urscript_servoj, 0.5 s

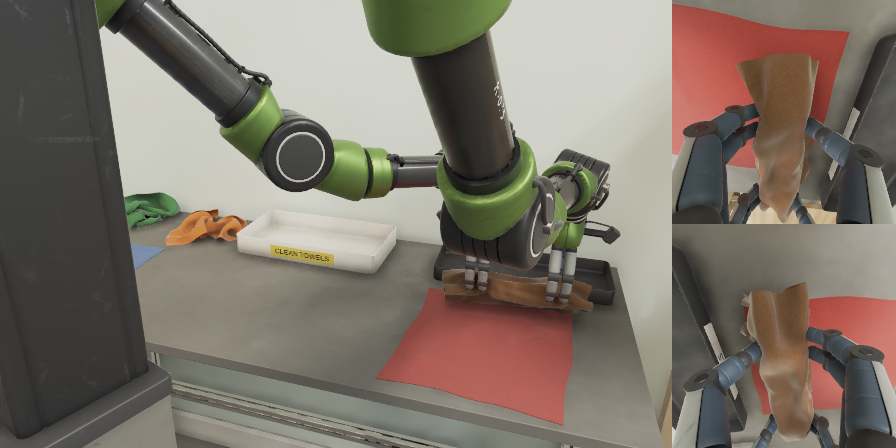R joints -2 31 59 13 -54 159, 707 -179 81, -4 -1 -100, -94 -33 4, 44, tips 0 -30 144, 12 30 146, -12 32 146. L joints -29 37 48 -31 -62 -123, 662 -47 81, -4 -2 -100, 94 33 -5, 43, tips 0 29 144, 12 -31 146, -12 -31 146. Torso joints 760. Base. Camera -247 -433 566, 72 58 -37, 63 -78 0
servoj([-0.0385, 0.5334, 1.0358, 0.2244, -0.9453, 2.7689]) # right
rq_move(166) # right
set_thumb([0.000, -0.030, 0.144]) # right
set_index([0.012, 0.030, 0.146]) # right
set_middle([-0.012, 0.032, 0.146]) # right
servoj([-0.5042, 0.6446, 0.8444, -0.5374, -1.0776, -2.1437]) # left
rq_move(168) # left
set_thumb([0.000, 0.029, 0.144]) # left
set_index([0.012, -0.031, 0.146]) # left
set_middle([-0.012, -0.031, 0.146]) # left
set_torso([0.760])
set_base([0.000, 0.000, 0.0000])

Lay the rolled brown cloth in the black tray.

servoj([-0.0392, 0.5326, 1.0393, 0.2227, -0.9465, 2.7728]) # right
rq_move(195) # right
set_thumb([0.000, -0.001, 0.133]) # right
set_index([0.012, 0.006, 0.139]) # right
set_middle([-0.012, 0.006, 0.139]) # right
servoj([-0.5042, 0.6397, 0.8557, -0.5358, -1.0831, -2.1466]) # left
rq_move(198) # left
set_thumb([0.000, -0.001, 0.133]) # left
set_index([0.012, -0.006, 0.138]) # left
set_middle([-0.012, -0.005, 0.138]) # left
set_torso([0.743])
set_base([0.000, 0.000, -0.0001])
